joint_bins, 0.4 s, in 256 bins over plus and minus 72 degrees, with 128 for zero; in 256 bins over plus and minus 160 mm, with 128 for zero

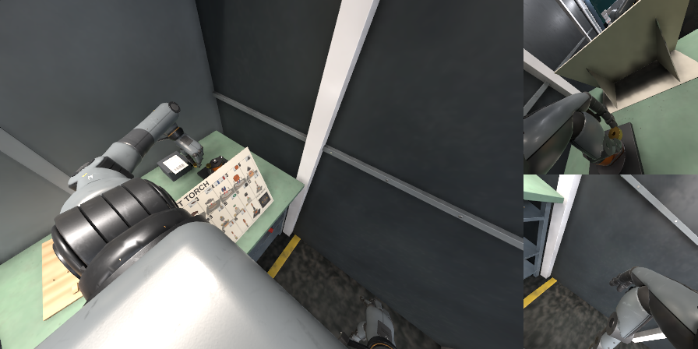R joints -47 17 -28 123 -22 -39 30, 294 -197 834, 1 1 -100, 100 0 1, 96, tips 17 -13 122, 29 106 123, 6 107 125, -18 107 121. L joints -11 63 19 68 100 -94 -103, 327 621 951, 1 0 -100, -31 95 0, 8, tips 17 -29 123, 25 -62 125, 6 -45 63, -14 -43 56. Torso joints 795. Base. Head 40 52. Camera 110 49 1543, 47 40 -78, 64 -77 0

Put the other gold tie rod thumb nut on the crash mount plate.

128 128 128 128 128 128 128 255 128 128 128 128 128 128 128 128 128 128 128 128 128 128 128 128 128 128 128 0 128 128 128 128 128 128 128 128 128 128 128 128 128 196 128 128 128 128
